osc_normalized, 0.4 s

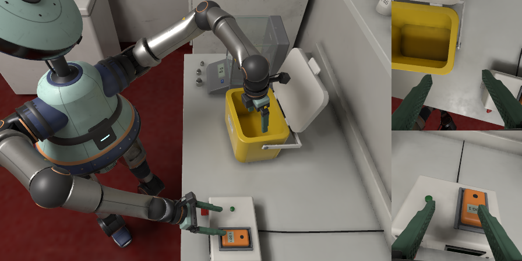R 586 93 133, 60 61 -51, 75 -65 10, 68. L 490 364 328, 9 20 -98, 91 -42 -1, 80. Camera 747 -179 1030, -42 42 -80, 72 70 0

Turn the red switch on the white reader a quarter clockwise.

[-0.520, 0.004, -0.076, -0.292, -0.579, -0.001, -0.58, 0.000, 0.000, 0.000, 0.000, 0.000, 0.000, -1.00]
